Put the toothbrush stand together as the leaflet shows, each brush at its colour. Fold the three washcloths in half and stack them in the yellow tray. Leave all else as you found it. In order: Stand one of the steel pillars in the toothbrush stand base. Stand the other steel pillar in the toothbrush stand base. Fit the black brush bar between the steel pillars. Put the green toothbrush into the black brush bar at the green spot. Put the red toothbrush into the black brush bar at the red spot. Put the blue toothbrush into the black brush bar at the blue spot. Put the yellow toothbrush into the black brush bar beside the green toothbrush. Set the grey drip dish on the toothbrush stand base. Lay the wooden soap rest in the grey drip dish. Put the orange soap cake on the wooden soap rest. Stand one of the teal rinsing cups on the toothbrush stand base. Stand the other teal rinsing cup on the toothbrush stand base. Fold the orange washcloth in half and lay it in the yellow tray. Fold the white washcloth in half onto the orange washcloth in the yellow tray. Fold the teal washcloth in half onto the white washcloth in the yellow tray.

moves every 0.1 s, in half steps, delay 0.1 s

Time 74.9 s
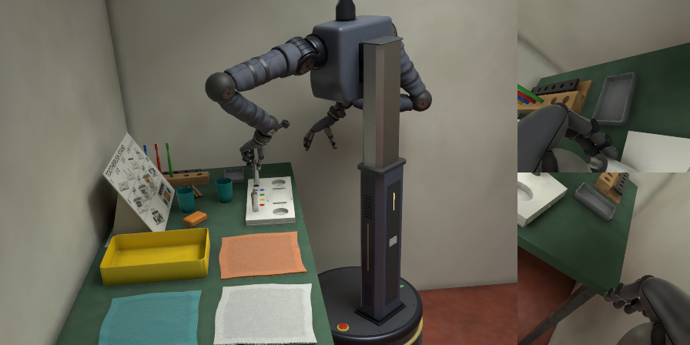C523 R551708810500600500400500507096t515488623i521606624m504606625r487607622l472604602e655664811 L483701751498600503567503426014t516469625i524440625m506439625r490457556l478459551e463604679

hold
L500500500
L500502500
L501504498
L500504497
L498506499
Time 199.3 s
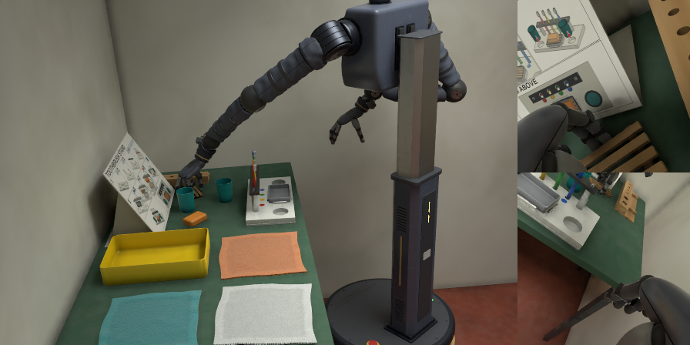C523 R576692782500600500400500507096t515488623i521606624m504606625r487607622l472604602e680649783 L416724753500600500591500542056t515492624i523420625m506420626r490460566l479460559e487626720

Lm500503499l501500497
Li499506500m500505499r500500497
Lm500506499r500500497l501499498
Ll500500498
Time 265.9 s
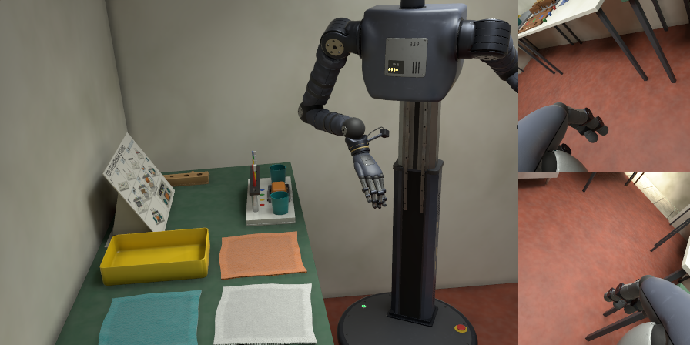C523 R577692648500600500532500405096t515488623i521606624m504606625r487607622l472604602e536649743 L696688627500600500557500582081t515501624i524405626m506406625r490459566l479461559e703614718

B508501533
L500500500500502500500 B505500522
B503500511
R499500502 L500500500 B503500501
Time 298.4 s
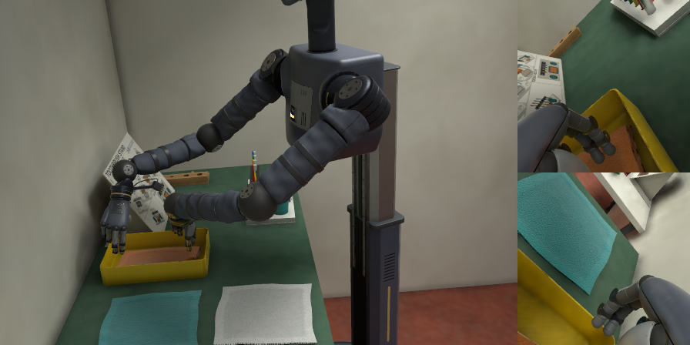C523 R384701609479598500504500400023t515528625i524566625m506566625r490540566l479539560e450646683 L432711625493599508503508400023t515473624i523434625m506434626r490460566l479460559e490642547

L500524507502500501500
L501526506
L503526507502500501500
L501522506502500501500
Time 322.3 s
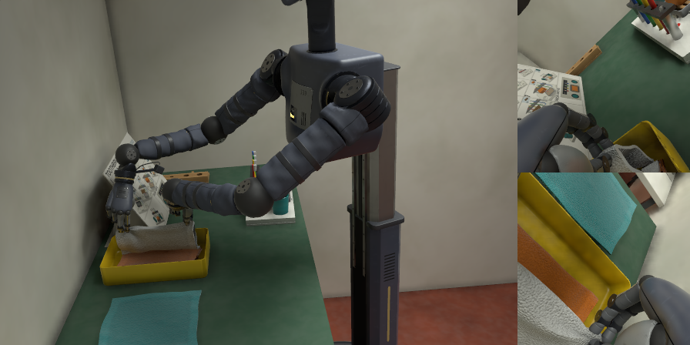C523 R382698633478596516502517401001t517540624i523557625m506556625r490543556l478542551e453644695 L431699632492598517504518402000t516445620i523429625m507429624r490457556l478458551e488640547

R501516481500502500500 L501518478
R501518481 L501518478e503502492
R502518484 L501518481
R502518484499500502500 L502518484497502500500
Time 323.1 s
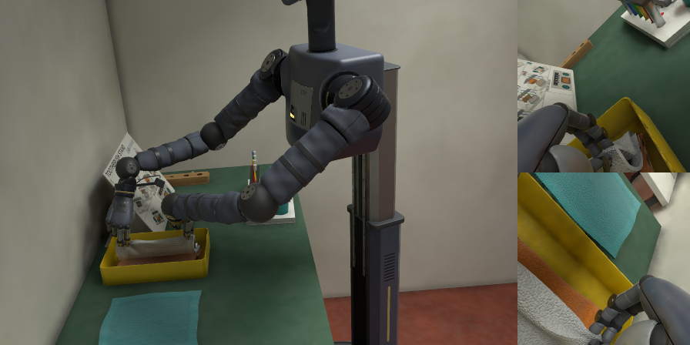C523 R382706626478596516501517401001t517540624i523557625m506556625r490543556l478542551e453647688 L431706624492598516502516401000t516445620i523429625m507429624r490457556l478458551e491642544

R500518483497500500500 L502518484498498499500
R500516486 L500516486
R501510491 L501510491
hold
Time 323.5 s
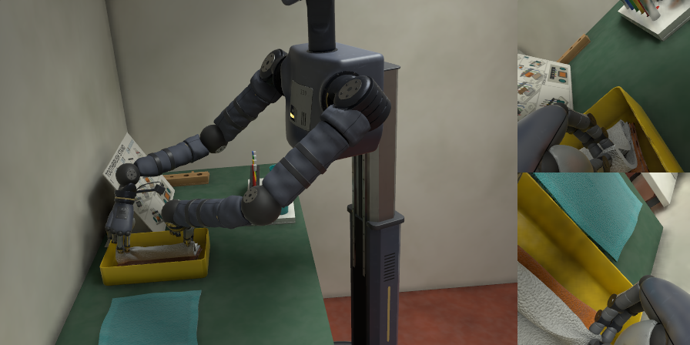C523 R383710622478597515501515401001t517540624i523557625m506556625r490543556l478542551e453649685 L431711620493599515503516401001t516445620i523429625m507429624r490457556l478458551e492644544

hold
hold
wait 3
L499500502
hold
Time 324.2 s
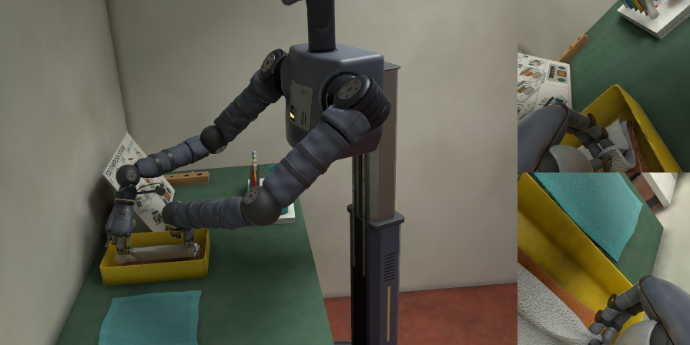C523 R383710622478596515500515401001t517540624i523557625m506556625r490543556l478542551e453649685 L431711620493599515503516401001t516445620i523429625m507429624r490457556l478458551e492644544

hold
hold
R500506493 L502504494
R501512488 L502510487499500502500
R500514486 L502514484497500500500
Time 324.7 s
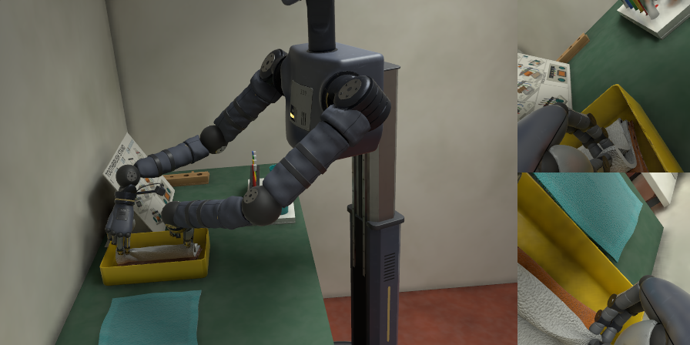C523 R383711621478597515500515401001t517540624i523557625m506556625r490543556l478542551e453649683 L431711620493599515503515401001t516445620i523429625m507429624r490457556l478458551e493644543

R499512484497498500500 L500514486
R500512486 L502514487
R500512486 L502514487
R500512486 L502510487497500500500
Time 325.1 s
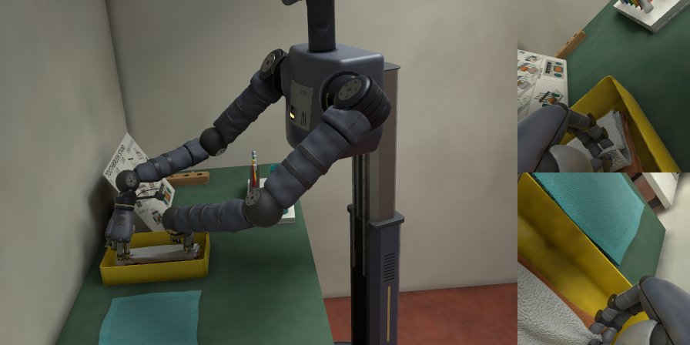C523 R383714619478597514501514401001t517540624i523557625m506556625r490543556l478542551e453650681 L431714617492599514503514401001t516445620i523429625m507429624r490457556l478458551e493645543

R501510488497500500500 L499508487
R501508488 L499508487
R501508488 L501508488
R501508488 L501508488498500499500
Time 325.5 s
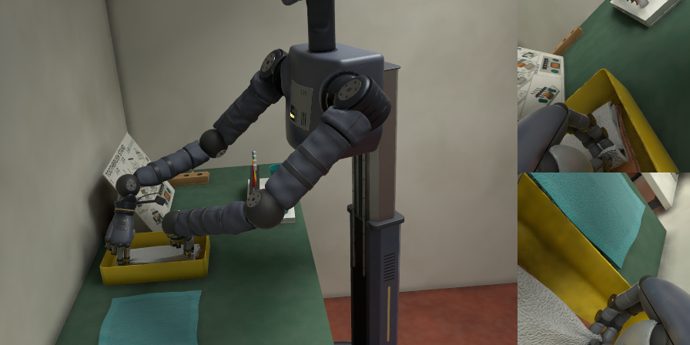C523 R383716615478597512501513401001t517540624i523557625m506556625r490543556l478542551e453650678 L431717614492599513503513401001t516445620i523429625m507429624r490457556l478458551e494645542

R500508490498500499500 L501508488
hold
R500500497
hold
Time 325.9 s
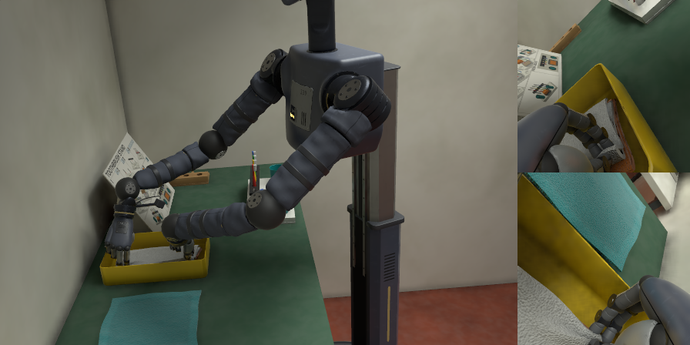C523 R383717614479597512501512401001t517540624i523557625m506556625r490543556l478542551e452650676 L431718612493599512503513401001t516445620i523429625m507429624r490457556l478458551e494645542

hold
Lt500509502
hold
Lt500510502
Lt499512502i500504499
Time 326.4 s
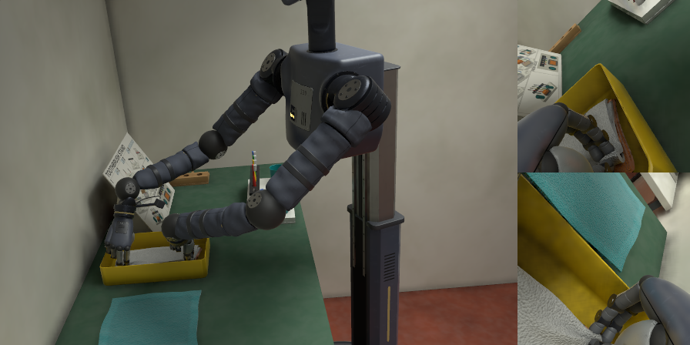C523 R383717614479597512501512401001t517540624i523557625m506556625r490543556l478542551e452650676 L431718612493599512503513401004t515453622i522435624m506434623r490457556l478458551e494645542

Lt499510502
hold
hold
hold
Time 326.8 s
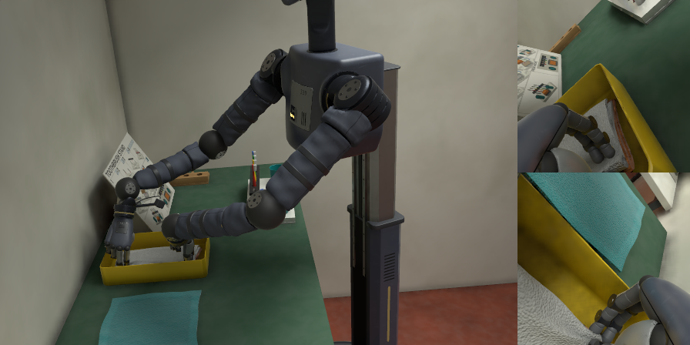C523 R383717614479597512501512401001t517540624i523557625m506556625r490543556l478542551e452650676 L431718612493599512503513401012t514464624i523438623m506435622r490457556l478458551e494645542

hold
Rt500517494i499492497m500492496r500500501l500500501
Rt499506498i500498499m500499498r500499502l500500503
Rt498494500i500505500m500506500r500499505l501498506
Rt498489501i500507500m500508500r500498505l501498507
Rt498488501i500507500m500508501l500499503
Ri500504500m500504500r500500502l500500502
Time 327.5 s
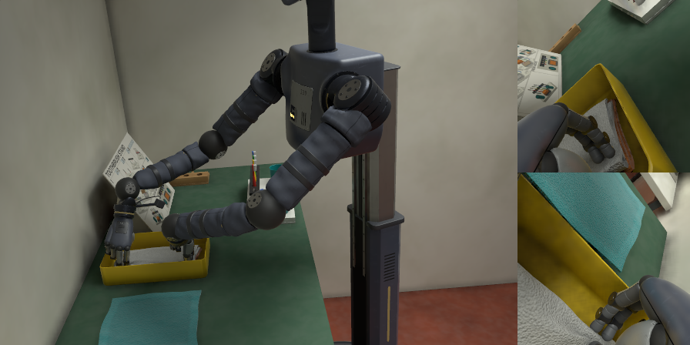C523 R383717614479597512501512401011t516535624i523561625m506561625r490542561l479540556e452650676 L431718612493599512503513401012t514464624i523438623m506435622r490457556l478458551e494645542

Rt500498500m500501500r500500502l500500501
Rl501499502
Rr500500502
Rr500500502
hold
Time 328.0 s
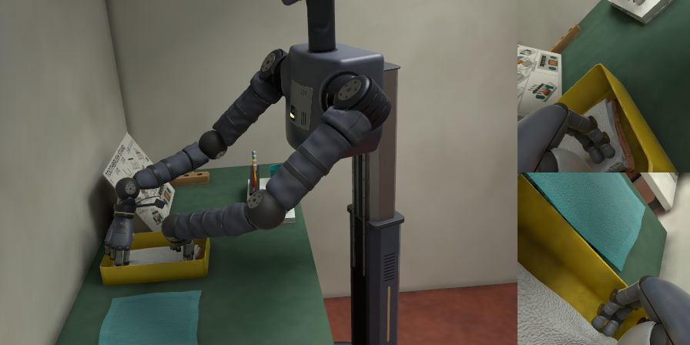C523 R383717614479597512501512401021t515529624i523565625m506565625r490541565l479539559e452650676 L431718612493599512503513401012t514464624i523438623m506435622r490457556l478458551e494645542

Rr500499501
Rr500499501
L501498498497500500500
R501498496497500500500 L501496498
R502496494494498501500 L500494497496500499500
R502494494494498501500 L500494497494500501500
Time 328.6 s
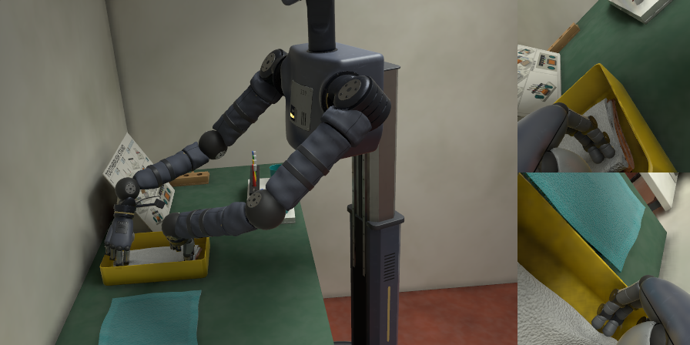C523 R383717613479597510501511401021t515529624i523565625m506565625r490540566l479539559e453651676 L432717612493599511503511401012t514464624i523438623m506435622r490457556l478458551e494645542

R500492493496500499500 L501492498494500501500
R500488493496500499500 L502488497496500499500
R500484493496498499500 L500486493496500499500e492484487
R499484494496498499500 L500484493496500499500
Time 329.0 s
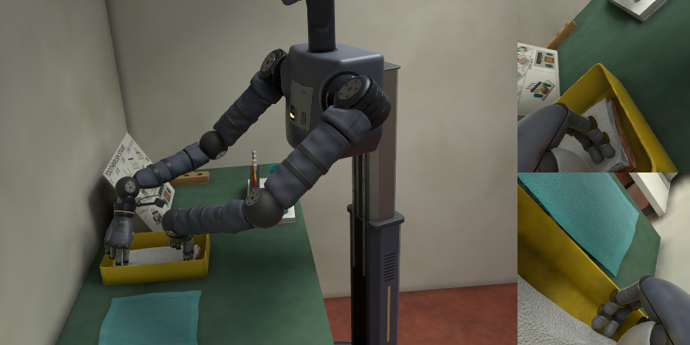C523 R383715612479597507502507400021t515529624i523565625m506565625r490540566l479539559e453651676 L432716611493599507503507400012t514464624i523438623m506435622r490457556l478458551e493643540

R500480493 L500480493496500499500
R503472492497500500500 L501470491496500499500
R503464490494500501500 L503462490496498499500
R503462490494498501500 L504462488496498499500
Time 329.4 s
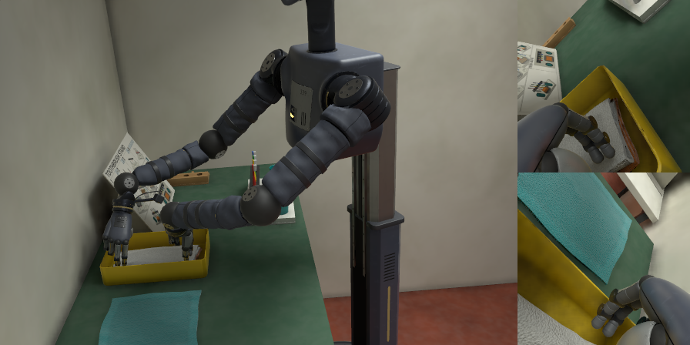C523 R383710610479598504503504400021t515529624i523565625m506565625r490540566l479539559e453650678 L432710609493600503503504400012t514464624i523438623m506435622r490457556l478458551e491639535

R504462488496498499500 L504462488496500499500
R504462488496500499500 L504462488496500499500
R501472491496500499500 L501472491497500500500
R501488496 L501488496
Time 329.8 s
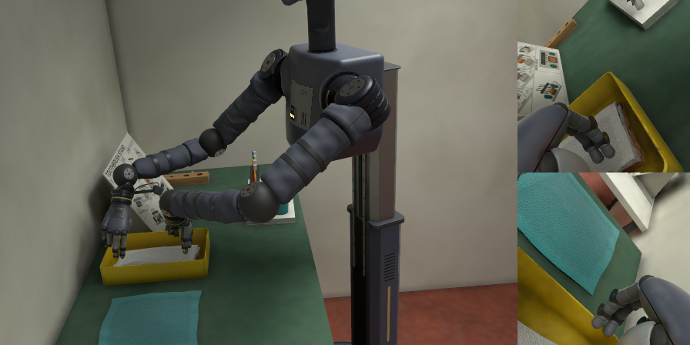C523 R384702607479598500504501400021t515529624i523565625m506565625r490540566l479539559e452649679 L432702606493600500504501400012t514464624i523438623m506435622r490457556l478458551e491635532

hold
R500500500
hold
L502498501
R502498501
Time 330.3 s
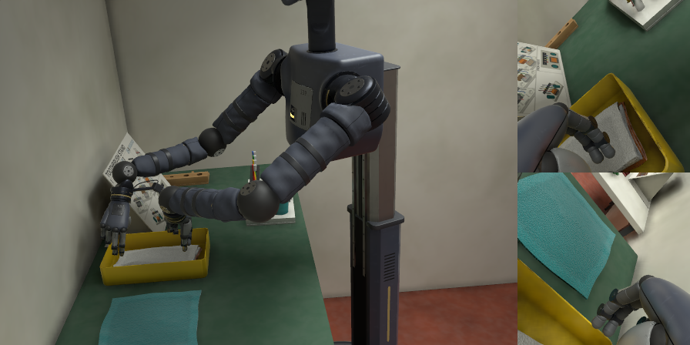C523 R384701607479598499504500400021t515529624i523565625m506565625r490540566l479539559e452649679 L432701606493600500504500400012t514464624i523438623m506435622r490457556l478458551e491634531

Re498508503 Le493498495
Re498514503 Le495502494
Re497516505 Le496508492
Re494516505 Le496512492
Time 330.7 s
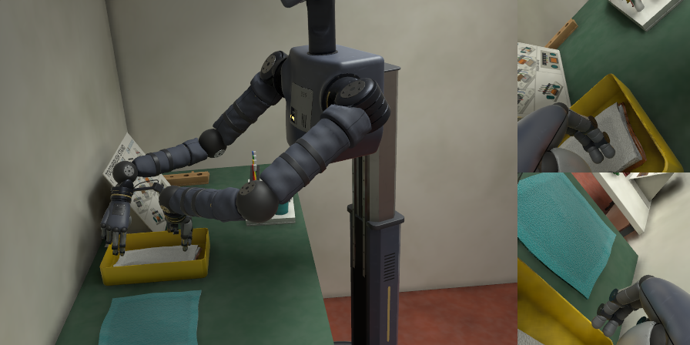C523 R384701607479598499504500400021t515529624i523565625m506565625r490540566l479539559e452651680 L433701606493600500504500400012t514464624i523438623m506435622r490457556l478458551e490635530

Re494520505 Le496514492
Re494522505 L500498500e496516492
Re494524505 Le494516491
Re492528504 Le494518491
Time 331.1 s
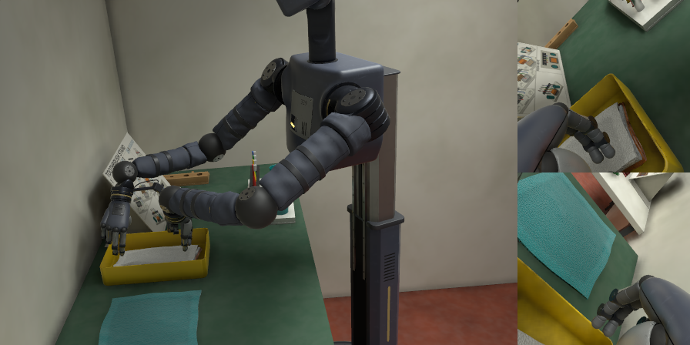C523 R384701607479598499504500400021t515529624i523565625m506565625r490540566l479539559e450656682 L432701606493600500504500400012t514464624i523438623m506435622r490457556l478458551e489638528

R500498500e491528506 L500498500e494520491
Re491528506 Le494520491
Re490528503 Le494520491
Re490528503 Le496522492
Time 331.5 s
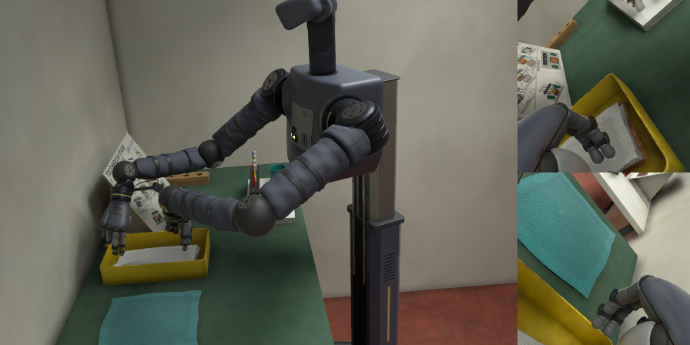C523 R384701607479598499504500400021t515529624i523565625m506565625r490540566l479539559e449663683 L432701606493600500504500400012t514464624i523438623m506435622r490457556l478458551e488643526

Re490528503 Le495520494
Re490528503 Le495520494
Re489528502 Le495520494
Re490528500 Le495522494
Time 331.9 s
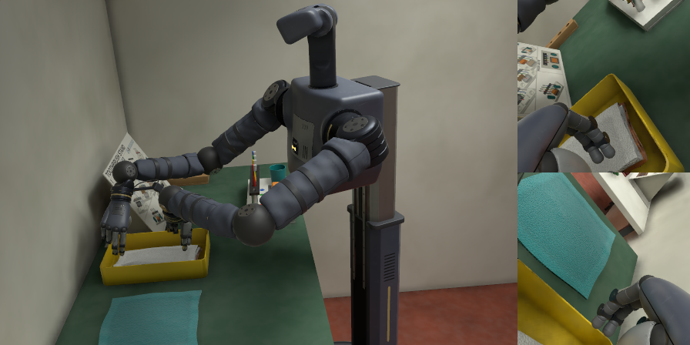C523 R384701607479598499504500400021t515529624i523565625m506565625r490540566l479539559e447667683 L432701606493600500504500400012t514464624i523438623m506435622r490457556l478458551e487646524

R500500500e490526500 Le495520497
Re490524500 Le495520497
Re488524499 Le495520497
Re488526499 Le495520497
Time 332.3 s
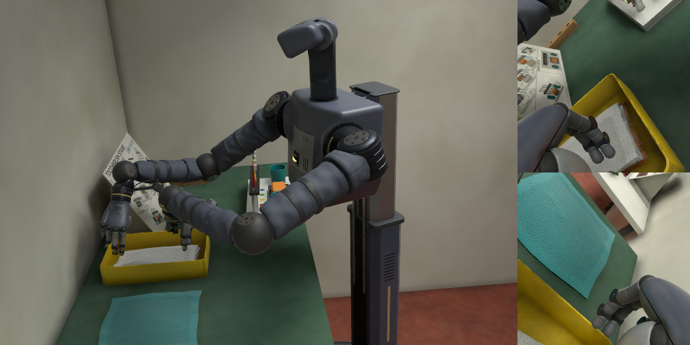C523 R384701607479598499504500400021t515529624i523565625m506565625r490540566l479539559e445673684 L432701606493600500504500400012t514464624i523438623m506435622r490457556l478458551e486651523

R500500500e490526497 L500502500e495520497
Re490524497 Le495518497
Re491518499 Le497514498
R500500500e494514498 Le498510499
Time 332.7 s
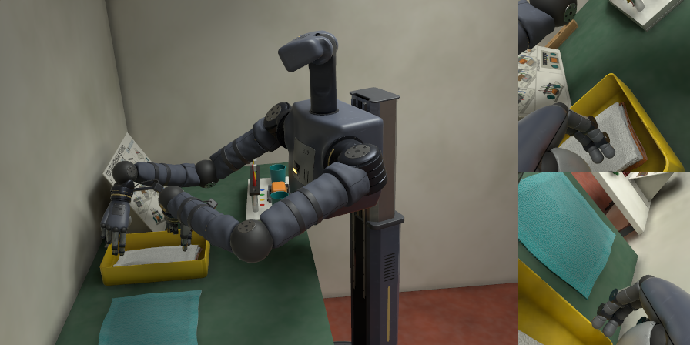C523 R384701607479598499504500400021t515529624i523565625m506565625r490540566l479539559e443679683 L432701606493600500504500400012t514464624i523438623m506435622r490457556l478458551e485655522

Re497510498 Le497508500
hold
R500502500e497504500 Le500504500
R500502500
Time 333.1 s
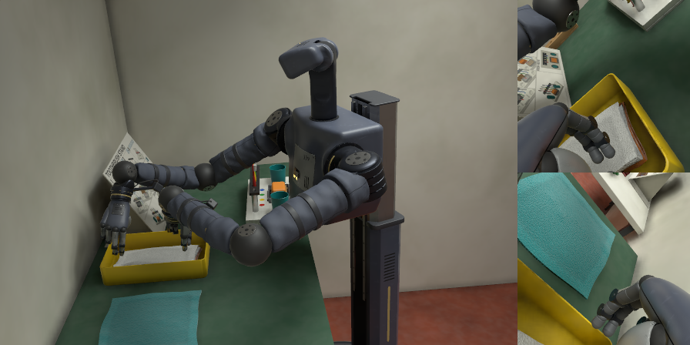C523 R384701607479598499504500400021t515529624i523565625m506565625r490540566l479539559e442681683 L432701606493600500504500400012t514464624i523438623m506435622r490457556l478458551e485657522

hold
hold
hold
R504502466t500495500i500505500m500505500 L504504471t501512500i501493502m500496503r500503510l501503508
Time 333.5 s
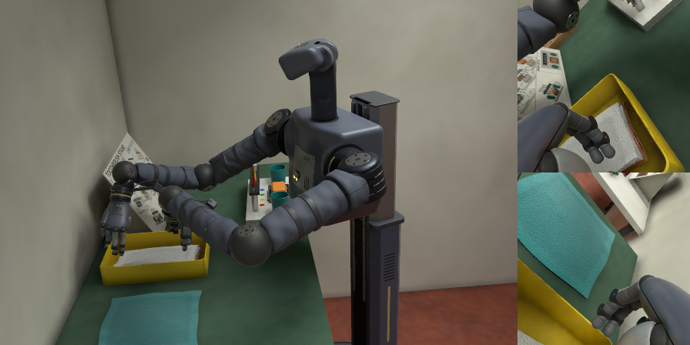C523 R384701607479598499504500400021t515529624i523565625m506565625r490540566l479539559e442681683 L432701606493600500504500400012t514464624i523438623m506435622r490457556l478458551e485657522

R507504431501498498500t500486500i500514500m500514500 L506504440500498497500t501520500i501485502m500487503
R510504414 L507504424501498496500t501519500i501485502m500486502
R510504414t500491500m500509500 L509506425
R509504418500500497500 L510506431500500497500r500500501l500500501
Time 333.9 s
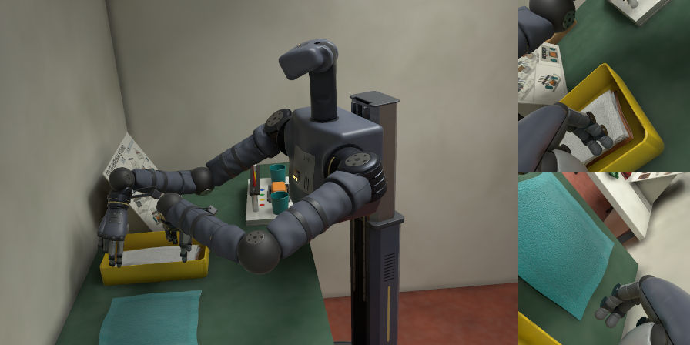C523 R386702590480598500505501400047t515516624i523578625m506578625r490540566l479539559e439680671 L434702592495600500505500400047t515484624i524422626m506421625r490460565l479461559e491658513

R508504423 L509504433498498496500t500502500
R508514427500498500500 L507514431498498496500e528498468
R507524429501498498500 L507524431e528502471
R505528430 L504530432500500497500e527508475
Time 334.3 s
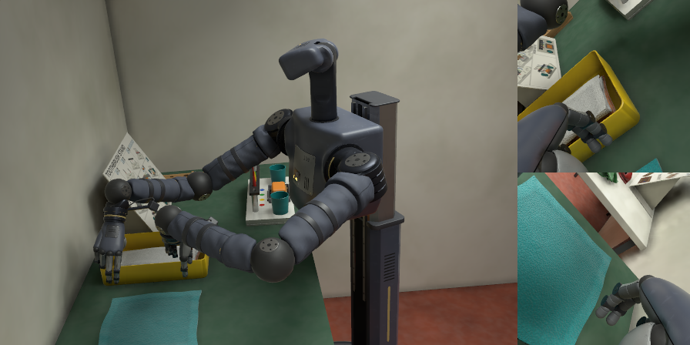C523 R387705574482598500506501400050t515515624i523579625m506579625r490540566l479539559e439678657 L436705577497600499506499400050t515486624i524421626m506420625r490460566l479461560e498659506

R507528431501500498500 L505530435498498496500
R506528433 L506530436
R506528433501500498500 L506528433497500498500
R507528431 L506528433
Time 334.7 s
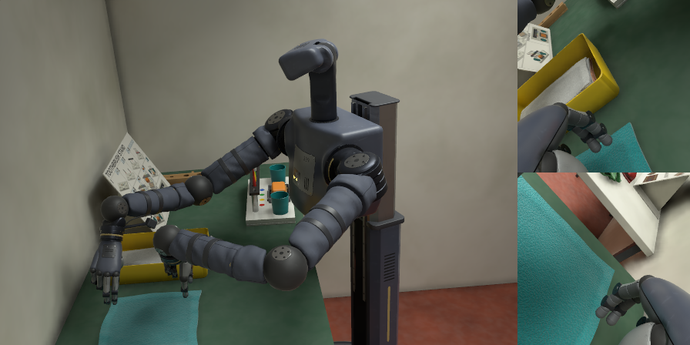C523 R389711559484599501506502400050t515514624i523579625m506579625r490540566l479539559e441675643 L437711562499600498506498400050t515486624i524421626m506420625r490460566l479461560e504661501

R506526436500498500500 L504526439498498499500
R505516462500498500500 L505516462498498499500
R501504488500500500500
L499500502
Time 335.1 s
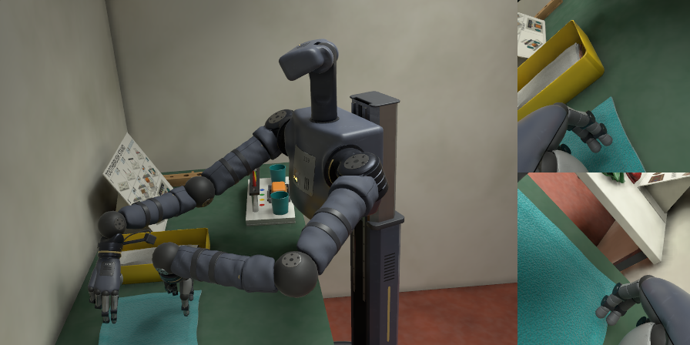C523 R390715550484599502507503400050t515514624i523579625m506579625r490540566l479539559e443672634 L438715553500600497507497400050t515486624i524421626m506420625r490460566l479461560e508662499

hold
hold
R501500498
R501500498
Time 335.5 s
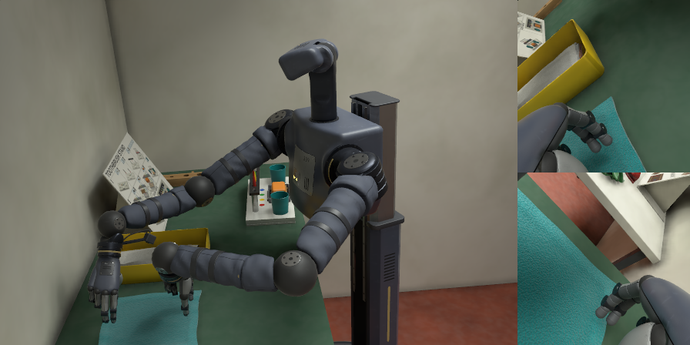C523 R390715550484599502506503400050t515514624i523579625m506579625r490540566l479539559e443672634 L438715553500600497507497400050t515486624i524421626m506420625r490460566l479461560e508662499

R501500498 L500500500
hold
hold
R500508500 L501508498
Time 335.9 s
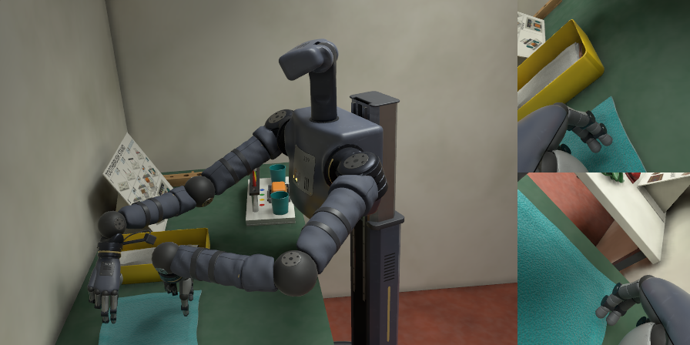C523 R390715550484599501506503400050t515514624i523579625m506579625r490540566l479539559e443672634 L438715553500600497507497400050t515486624i524421626m506420625r490460566l479461560e508662499

R500518500 L500518500
R500522500498500499500 L500524500
R500522500497500500500 L500522500
R502522501497500500500 L502522501e499502502
